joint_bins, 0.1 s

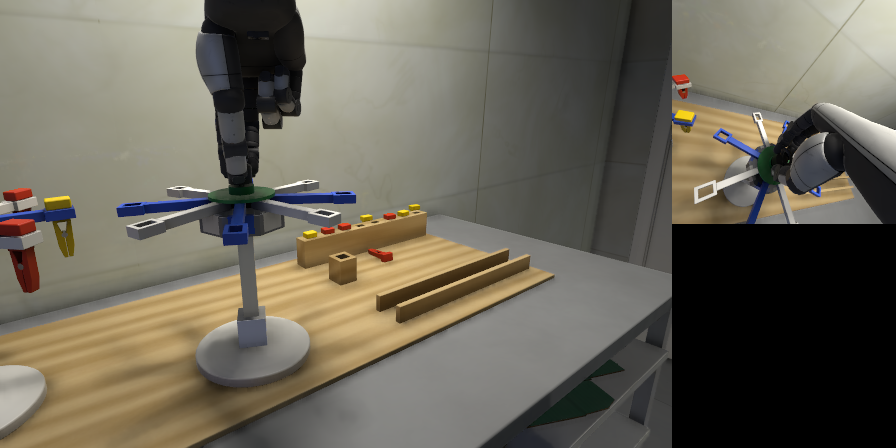R joints -43 12 98 -51 60 56, 560 357 260, -3 4 -100, 98 -18 -3, 18, tips 21 46 176, 34 85 178, 8 86 177, -14 61 79, -31 59 72. Torso joints 461. Base. Camera 64 407 329, 91 -31 -29, -33 -94 -2

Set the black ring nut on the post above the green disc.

124 140 112 116 161 146 7 128 128 128 128 128 128 128 128 128 128 128 128 128 128 128 128 128 128 128
